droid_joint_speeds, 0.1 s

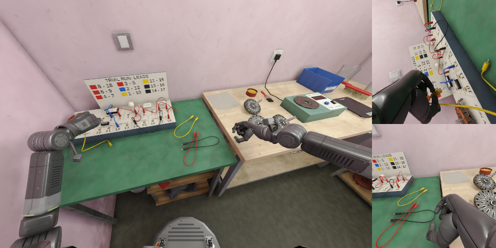R joints 68 75 -88 112 79 -21 54, 459 -231 989, 3 67 -74, 100 -4 0, 11, tips 18 28 106, 17 66 108, 7 43 75, -10 40 66, -21 39 60. L joints 7 32 20 112 37 -57 -75, 508 472 1034, 65 60 -47, -68 73 0, 0, tips 18 -35 106, 19 -56 108, 7 -45 62, -10 -43 56, -22 -42 50. Torso joints 365. Base. Head 0 45. Camera 74 0 1460, 70 0 -71, 0 -100 0

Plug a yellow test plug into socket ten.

[0.00, 0.00, 0.00, 0.00, 0.00, 0.00, 0.00, 0.88, 0.000, 0.000, 0.000, 0.000, 0.000, 0.000, 0.000, 0.000, 0.000, 0.000, 0.000, 0.000, 0.000, 0.000, 0.000, 0.38, -0.29, -0.22, -0.76, -0.72, 0.51, 0.08, 1.00, 0.000, 0.000, 0.000, 0.000, 0.000, 0.000, 0.000, 0.000, 0.000, 0.000, 0.000, 0.000, 0.000, 0.000, 0.000, 0.001, 0.000, 0.000, 0.00, 0.00, 0.00]
